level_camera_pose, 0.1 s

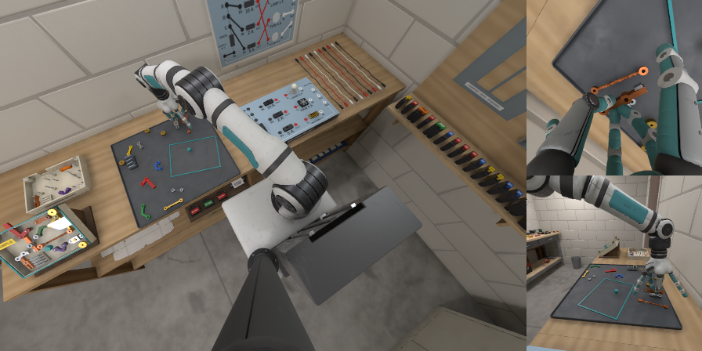R -439 750 629, 3 100 9, -89 7 -44, 8, tips 0 -11 147, 92 -30 144, 8 11 146, -6 10 147, -100 -33 140. Base. Camera 824, 0 93 36, 100 0 0
R390687407503600509411507456008t500500500i500500500m500500500r500500500l500500500 B500500500

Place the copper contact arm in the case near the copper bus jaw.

R389687406503600509411507455000t500517489i498500501m493489493r507482489
